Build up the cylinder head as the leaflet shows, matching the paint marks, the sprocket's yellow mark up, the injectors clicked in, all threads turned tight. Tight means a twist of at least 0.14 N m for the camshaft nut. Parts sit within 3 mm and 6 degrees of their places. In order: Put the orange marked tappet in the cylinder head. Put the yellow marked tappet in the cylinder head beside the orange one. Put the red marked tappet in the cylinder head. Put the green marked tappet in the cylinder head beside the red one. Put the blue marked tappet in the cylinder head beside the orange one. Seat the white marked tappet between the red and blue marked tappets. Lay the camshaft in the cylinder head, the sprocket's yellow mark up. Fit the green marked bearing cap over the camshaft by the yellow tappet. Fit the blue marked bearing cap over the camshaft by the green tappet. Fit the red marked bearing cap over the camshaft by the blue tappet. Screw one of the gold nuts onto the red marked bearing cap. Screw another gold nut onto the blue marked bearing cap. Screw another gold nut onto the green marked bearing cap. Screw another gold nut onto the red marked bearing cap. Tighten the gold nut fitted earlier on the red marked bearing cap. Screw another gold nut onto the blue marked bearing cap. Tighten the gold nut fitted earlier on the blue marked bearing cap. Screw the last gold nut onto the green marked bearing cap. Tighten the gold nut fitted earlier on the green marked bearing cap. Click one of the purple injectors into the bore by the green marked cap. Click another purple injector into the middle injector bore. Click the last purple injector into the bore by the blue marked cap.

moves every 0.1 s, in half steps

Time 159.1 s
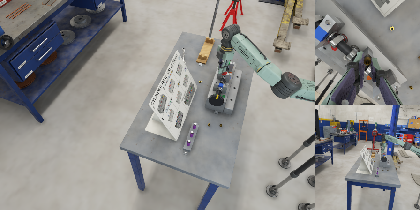C553 R587732491500600499470501595012e639693422

R500500498500622500500e495514497
R500500498500622500500
R500500498500620500500e494514499
R498500500500618500500
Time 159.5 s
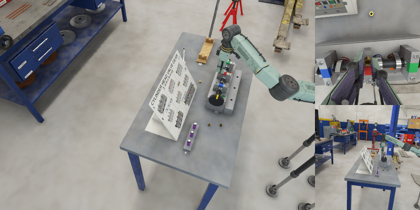C553 R587732491500600500555501583012e638696421

R498500500500618500500e496512501
R498500500500620500500
R498500500500618500500e496512501
R498500500500620500500
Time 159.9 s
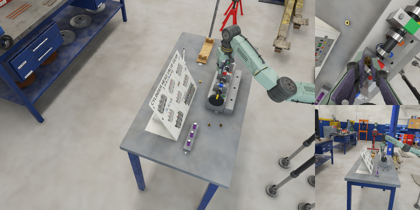C553 R586732491500600500599500511012e637699421

R498500500500618500500e495510503
R498500501500618500500e500498502
R498500501498618500500e503488503
R498500501498618500500e501494506
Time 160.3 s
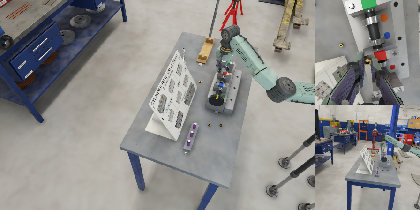C553 R586733491500600500572500431012e637699422

R498500501500618500500
R498500501500618500500e497508503
R500500502500618500500
R500500502500618500500e497506505
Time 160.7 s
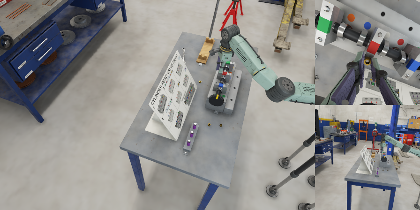C553 R586733491500600500493500400012e636701422

R500500502500616500500
R500500502500610500500e497506505
R500500502500572500500
hold
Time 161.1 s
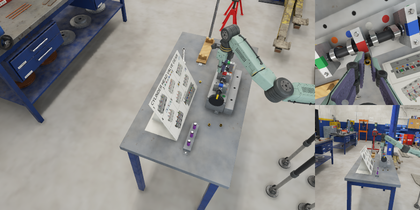C553 R586733492500600500429500430012e636702423

hold
hold
R498498500500500500510
R498498500500500500509
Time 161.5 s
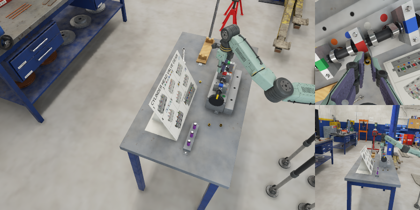C553 R586732492500600500427500432015e636702423

hold
hold
R500502500500474500500e505482495
R500500498500432500500e510470492
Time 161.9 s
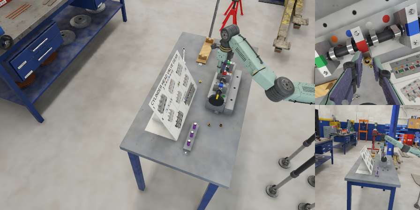C553 R586733492500600500432500427021e636701423

R501498496500400500500
R500500498500390500500e507484496
R498500500500388500500
R500498498500388500500e507484496
